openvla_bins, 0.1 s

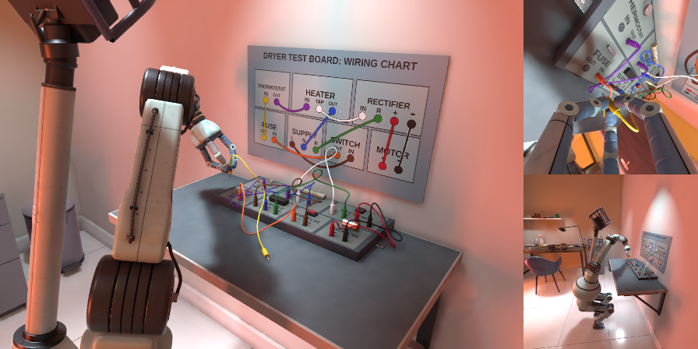R -96 -23 1100, 58 81 3, 70 -48 -53, 9, tips 0 -12 145, 12 7 146, -10 6 146. Base. Camera 505, 1 -93 -36

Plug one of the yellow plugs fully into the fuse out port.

127 136 133 126 126 127 0 128 128 128 128 128 128 128 128 128 128 128 128
